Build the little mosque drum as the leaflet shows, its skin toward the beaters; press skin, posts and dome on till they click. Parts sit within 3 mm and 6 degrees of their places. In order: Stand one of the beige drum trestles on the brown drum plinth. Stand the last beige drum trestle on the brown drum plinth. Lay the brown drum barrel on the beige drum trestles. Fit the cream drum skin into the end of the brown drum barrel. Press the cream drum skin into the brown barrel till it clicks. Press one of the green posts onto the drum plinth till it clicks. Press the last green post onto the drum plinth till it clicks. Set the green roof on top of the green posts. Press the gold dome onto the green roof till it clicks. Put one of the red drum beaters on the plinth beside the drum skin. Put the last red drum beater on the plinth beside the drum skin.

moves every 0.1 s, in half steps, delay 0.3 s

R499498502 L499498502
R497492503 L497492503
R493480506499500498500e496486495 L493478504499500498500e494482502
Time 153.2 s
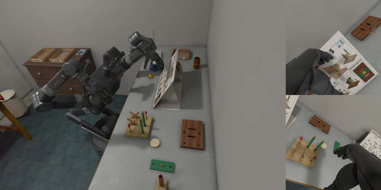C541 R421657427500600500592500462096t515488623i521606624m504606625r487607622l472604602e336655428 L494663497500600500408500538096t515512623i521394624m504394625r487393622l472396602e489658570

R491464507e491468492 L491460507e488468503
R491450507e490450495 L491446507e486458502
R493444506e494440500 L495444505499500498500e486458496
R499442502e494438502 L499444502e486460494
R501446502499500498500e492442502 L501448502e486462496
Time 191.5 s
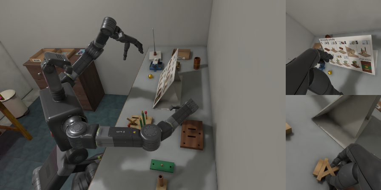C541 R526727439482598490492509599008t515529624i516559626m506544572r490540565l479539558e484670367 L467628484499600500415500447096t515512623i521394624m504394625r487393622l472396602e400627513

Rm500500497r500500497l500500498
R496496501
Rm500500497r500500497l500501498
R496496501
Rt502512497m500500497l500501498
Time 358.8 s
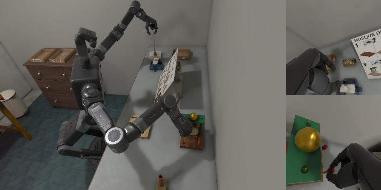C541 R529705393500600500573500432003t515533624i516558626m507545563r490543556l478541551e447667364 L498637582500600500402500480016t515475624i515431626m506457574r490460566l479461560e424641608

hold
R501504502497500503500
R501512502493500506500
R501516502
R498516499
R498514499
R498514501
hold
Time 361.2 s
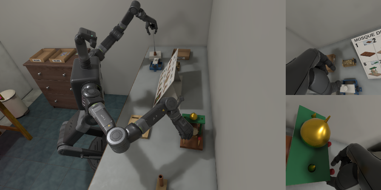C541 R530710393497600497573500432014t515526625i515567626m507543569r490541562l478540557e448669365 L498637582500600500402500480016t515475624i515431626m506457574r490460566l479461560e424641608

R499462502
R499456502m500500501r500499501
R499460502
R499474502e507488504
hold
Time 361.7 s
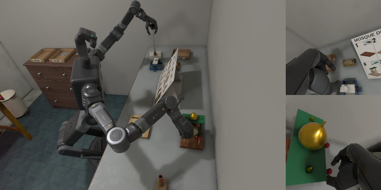C541 R530705393497600497573500432014t515526625i515568625m506543573r490541565l479539559e449668366 L498637582500600500402500480016t515475624i515431626m506457574r490460566l479461560e424641608

hold
hold
R496476499t500497500i500503500
R494450502t500491500i500508500
R489422505498500499500t500491500i500508500
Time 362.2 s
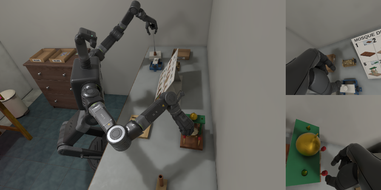C541 R530701394497600497573500432014t515526625i515568625m506543574r490540566l479539559e449666366 L498637582500600500402500480016t515475624i515431626m506457574r490460566l479461560e424641608

R482406509497500497500
R469398515496500495500
R457400518494500493500
R458412520494500493500e505470505
R460420520495500495500e503462503
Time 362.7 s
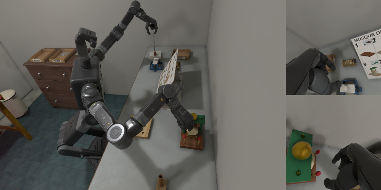C541 R527685395499600496573498432028t515517625i515576625m506543574r490540566l479539559e451662367 L498637582500600500402500480016t515475624i515431626m506457574r490460566l479461560e424641608

R464426519495500495500e493440498
R463428517495500495500
R463426515495500495500e472420496
R459424518495498495500e466412499
R456412519494500493500e461408503
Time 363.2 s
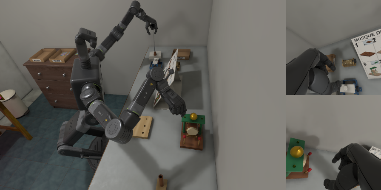C541 R518664399504599491573490432028t515517625i515576625m506543574r490540566l479539559e450650367 L498637582500600500402500480016t515475624i515431626m506457574r490460566l479461560e424641608

R459422518496500495500e469426509
R468438513496500495500e476442511
R481462507e485466506
hold
hold
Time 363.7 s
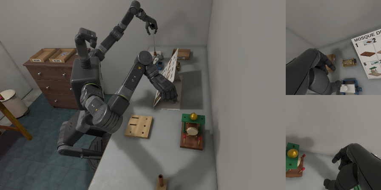C541 R508645404509599486573484433028t515517625i515577625m506543574r490540566l479539559e442631368 L497637582500600500402500480016t515475624i515431626m506457574r490460566l479461560e424641608

R498498499
hold
hold
hold
hold
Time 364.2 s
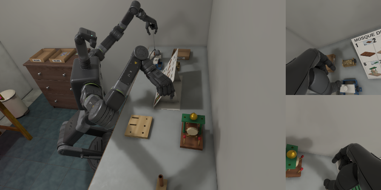C541 R507641404510598485573483433028t515517625i515577625m506543574r490540566l479539559e441629369 L498638582500600500402500480016t515475624i515431626m506457574r490460566l479461560e424641608

hold
hold
hold
hold
hold
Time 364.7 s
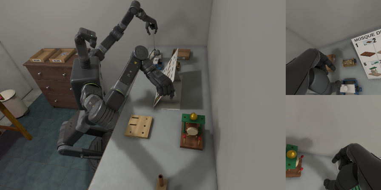C541 R507641404510598485573483433028t515517625i515577625m506543574r490540566l479539559e441629368 L498637582500600500402500480016t515475624i515431626m506457574r490460566l479461560e424641608

hold
hold
hold
hold
hold
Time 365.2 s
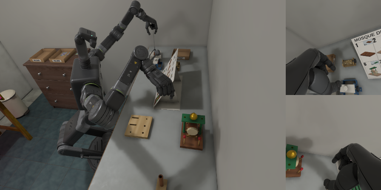C541 R506641404510598485573483434028t515517625i515577625m506543574r490540566l479539559e441629368 L498637582500600500402500480016t515475624i515431626m506457574r490460566l479461560e424641608

done
